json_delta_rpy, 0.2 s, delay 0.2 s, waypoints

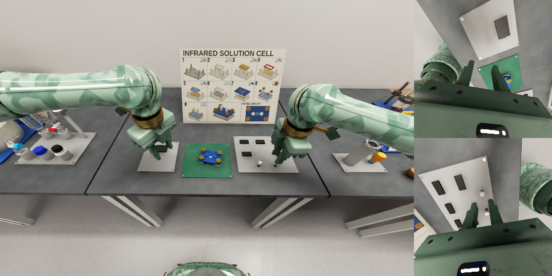R 460 -229 66, 1 0 -100, -100 0 -1, 24. L 454 138 103, 1 -2 -100, 82 -58 1, 40. Base. Head 1 49. Camera 192 0 460, 66 1 -75, 1 -100 0

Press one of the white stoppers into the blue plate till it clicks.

{"right": {"position": {"x": 0.2, "y": 32.0, "z": -3.5}, "rotation": {"roll": 0.7, "pitch": 0.4, "yaw": -0.3}}, "left": {"position": {"x": -11.6, "y": 26.8, "z": 1.5}, "rotation": {"roll": 0.6, "pitch": 0.4, "yaw": 21.0}}, "base": {"forward": 0.1, "left": 0.0, "turn_left": 0.0}}
